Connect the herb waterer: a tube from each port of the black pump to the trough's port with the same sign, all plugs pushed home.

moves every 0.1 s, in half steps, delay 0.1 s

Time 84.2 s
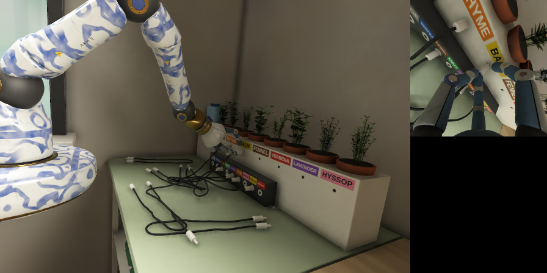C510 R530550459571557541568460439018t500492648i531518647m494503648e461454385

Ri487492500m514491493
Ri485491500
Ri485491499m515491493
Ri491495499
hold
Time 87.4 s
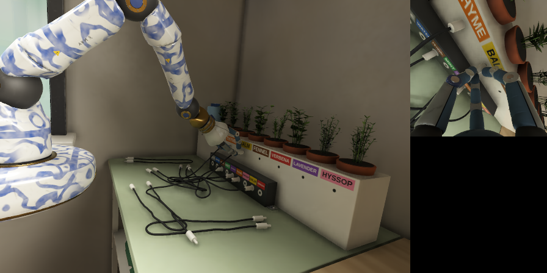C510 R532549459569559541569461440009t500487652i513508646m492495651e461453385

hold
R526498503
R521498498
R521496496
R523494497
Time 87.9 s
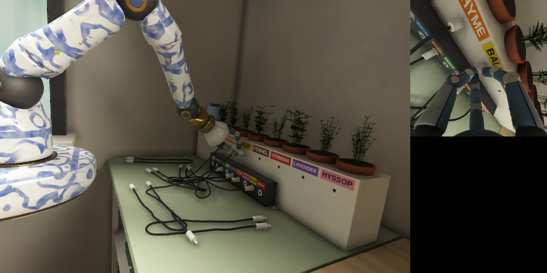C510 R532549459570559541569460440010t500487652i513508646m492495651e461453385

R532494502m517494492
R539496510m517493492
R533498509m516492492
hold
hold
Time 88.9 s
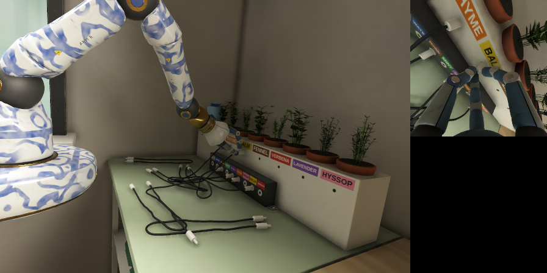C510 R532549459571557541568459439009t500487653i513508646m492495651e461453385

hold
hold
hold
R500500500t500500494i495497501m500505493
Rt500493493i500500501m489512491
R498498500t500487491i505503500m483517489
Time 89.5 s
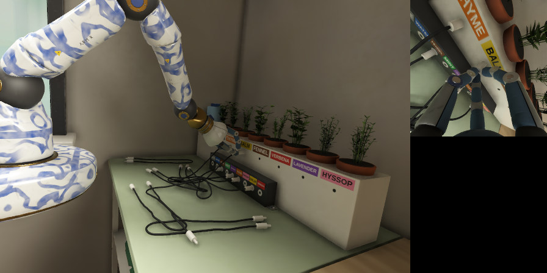C510 R531549459571557541568459439006t500490651i513508646m493498652e460453384

R493496496t500486494m482515495
R484492491500500502500t500493500m493505502
R473486480497500504500t500500504m501499505
R468482449494502507500m505496503
R470486416492504511500t500502502i501500500m504497501
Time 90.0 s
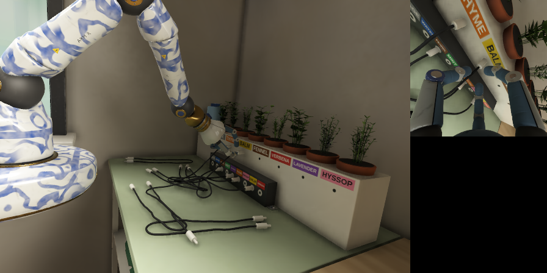C510 R528547456571558540568460439030t500477644i517510647m478514645e458449383

R489498396491508514500
R509512387492512517500
R517522385494514517500
R519526386494516517500
R519532387494516519500
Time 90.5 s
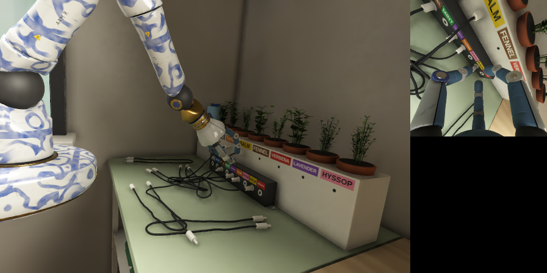C510 R526548428565569530568465435026t500479646i518510647m482511646e448441373

R518540391496514520500
R517550395496514520500
R517558406496510522500
R519564435496506522500
R520562461496504520500
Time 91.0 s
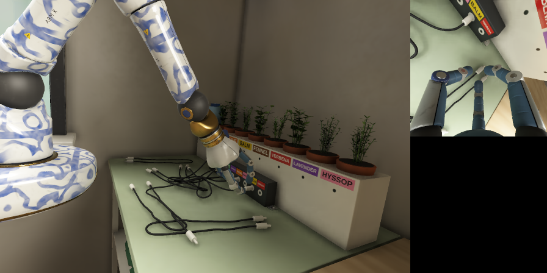C510 R530559401556580521565473428026t500479646i518510647m482511646e450445367

R518548483496502511500
R511530496497502505500
R504514499
hold
hold
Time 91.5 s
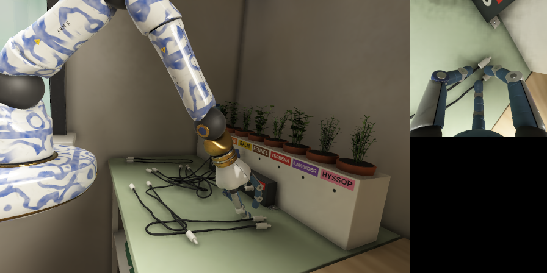C510 R534572393546587517566479427026t500479646i518510647m482511646e458452371

hold
hold
R504506503
R507514504500498500500
R511522504
R513526505
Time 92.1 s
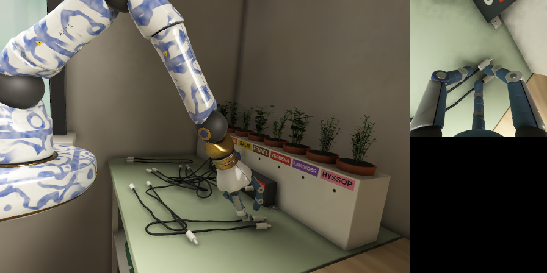C510 R535575394546587517566479428026t500479646i518510647m482511646e459453371

R511522504
R505512503
R502506502500500502500m499500501
hold
R500504500500500500500t500499501
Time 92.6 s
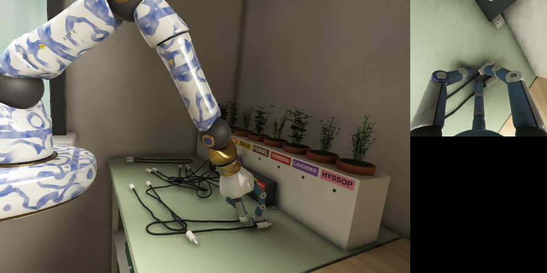C510 R537578395545588517567480428024t500480646i518510647m484511646e462457372

R500504500m497500502
Rm496500502
hold
Rt500519498i513508500m515490496
Rt500521497m515490497
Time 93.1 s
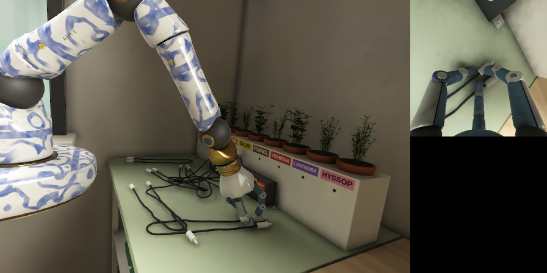C510 R537578395545587517566479428024t500481646i519510647m484510646e462457372

Rt500517497
Rt500510497m507494497
Rt500511496
Rt500513495
Rt500514495
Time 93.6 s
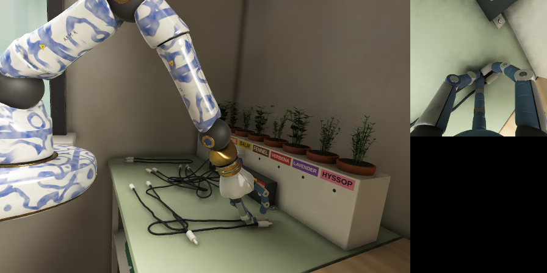C510 R537578395545588517566480428018t500495647i531518647m492507647e462457372

Rt500515494
Rt500515494
Rt500515494
Rt500516493
Rt500516493
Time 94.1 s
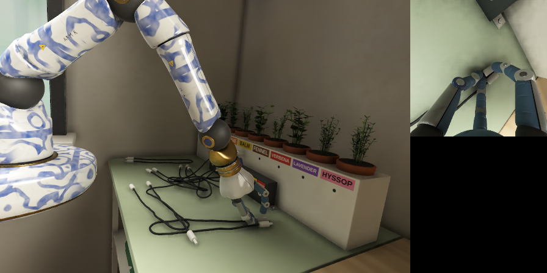C510 R537579395545588517566479428018t500501648i531518647m493512648e462457372

Rt500515492
hold
Rt500514492
R500486502498500498500
R497470505499500496500
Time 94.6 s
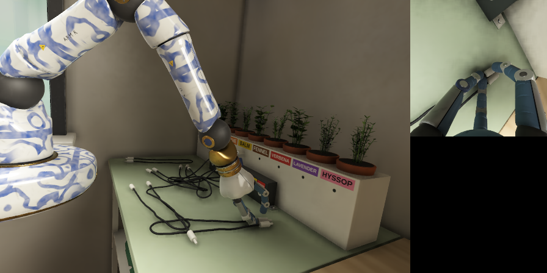C510 R537578395545587517566479428020t500503649i531518647m493514648e462457372

R488450528496496491500
R479434555495490485500
R463442580495484485500
R452464594498478489500
R449490602502476492500
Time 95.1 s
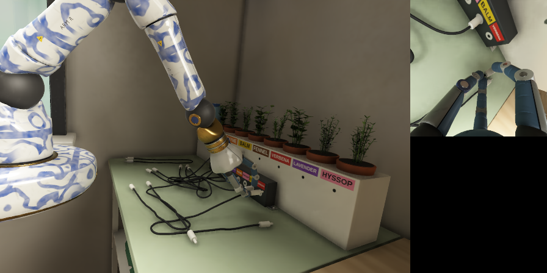C510 R531564409553583519570469435021t500503649i531518647m493514648e455447377

R451508602503480495500
R474524589505486497500
R500536569509492498500
R516534542
R516524520
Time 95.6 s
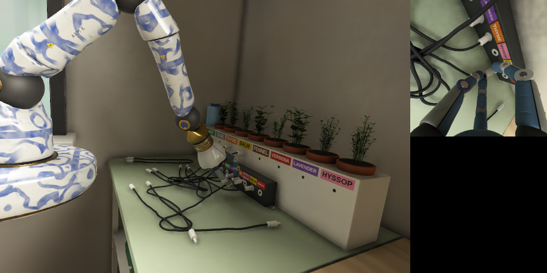C510 R524570432553579529577469444020t500503649i531518647m493514648e458450382

R511512508
hold
hold
hold
hold
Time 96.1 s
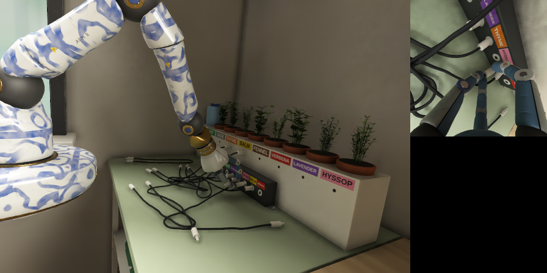C510 R526572434553579530577469444021t500503649i531518647m493514648e461454383

R497506504502494498500
R496510509502488498500
R498510508500486498500
R496508507500488500500
R497504504502494500500
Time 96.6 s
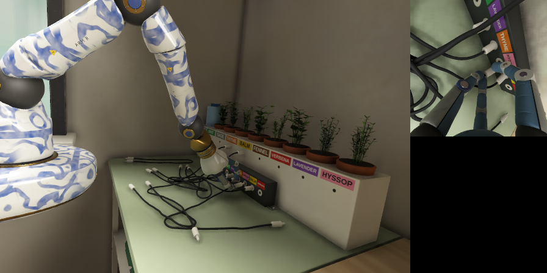C510 R525574436551578534581469450021t500503649i531518647m493514648e463456380

hold
hold
hold
R507500506
R512500511
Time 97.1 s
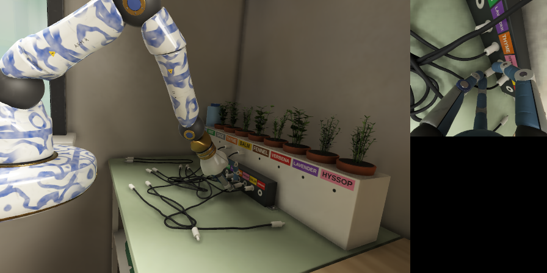C510 R525574436551578536582469451021t500503649i531518647m493514648e463457378

R513500509
R509498504500502498500
R504496503506506489500
R502496502512510480500e514532452
R504496501515512477500
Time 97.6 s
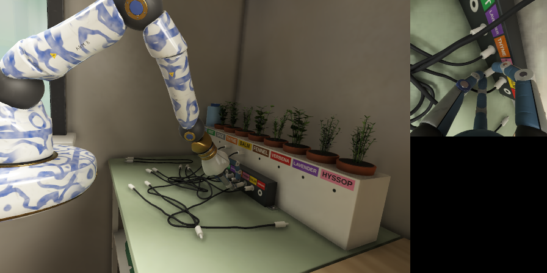C510 R527574438554576536580468449020t500503649i531518647m493514648e464459378

R504498501513512476500
R504498503509506484500
hold
R504498501501500496500
hold
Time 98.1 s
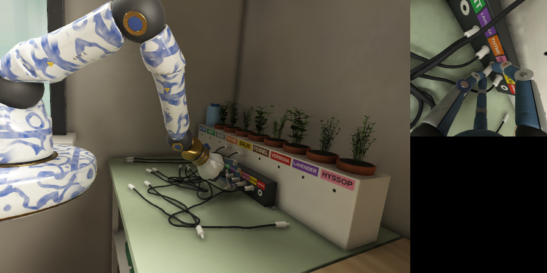C510 R527574438567564539571462441020t500503649i531518647m493514648e467467370

hold
hold
Ri484491500
hold
hold
hold
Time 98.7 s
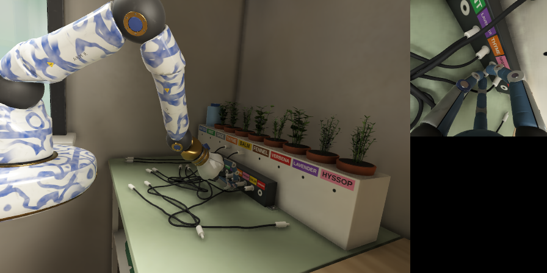C510 R527574438567564538571461441011t500503649i519511647m493514648e468467370

hold
hold
hold
hold
hold
R508496502
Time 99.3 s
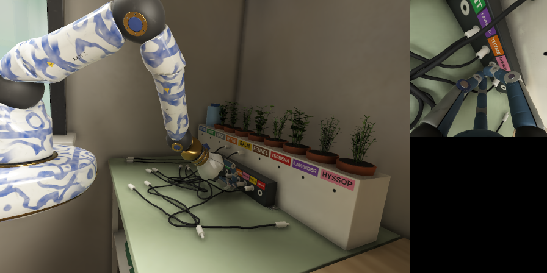C510 R527574438567564538571461441009t500504648i515509647m493515648e468467370

R512492502
R517494506
R523496509
R531498510
R536498513
